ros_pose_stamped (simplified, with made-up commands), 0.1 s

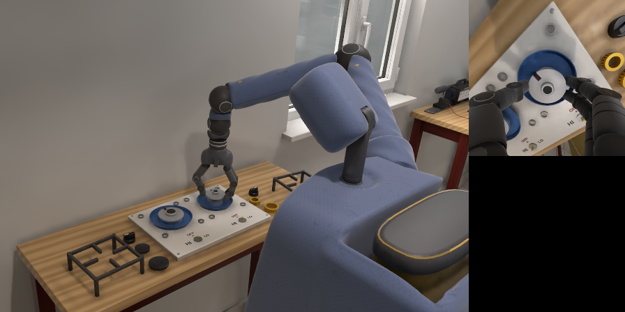R 750 -254 45, 0 1 -100, -69 -72 -1, 63, tips 0 -44 176, 15 42 178, -15 42 178. Base. Camera -396 716 871, 67 -62 -41, -66 -75 6
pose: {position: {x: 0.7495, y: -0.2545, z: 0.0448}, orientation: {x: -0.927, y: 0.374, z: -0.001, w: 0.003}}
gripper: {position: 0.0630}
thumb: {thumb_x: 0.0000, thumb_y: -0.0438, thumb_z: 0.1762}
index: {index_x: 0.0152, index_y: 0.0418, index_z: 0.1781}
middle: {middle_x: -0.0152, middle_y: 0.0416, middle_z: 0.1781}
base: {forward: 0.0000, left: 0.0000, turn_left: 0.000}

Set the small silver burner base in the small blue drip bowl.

pose: {position: {x: 0.7499, y: -0.2543, z: 0.0372}, orientation: {x: -0.927, y: 0.374, z: -0.002, w: 0.003}}
gripper: {position: 0.0484}
thumb: {thumb_x: 0.0000, thumb_y: -0.0250, thumb_z: 0.1726}
index: {index_x: 0.0152, index_y: 0.0270, index_z: 0.1752}
middle: {middle_x: -0.0152, middle_y: 0.0273, middle_z: 0.1752}
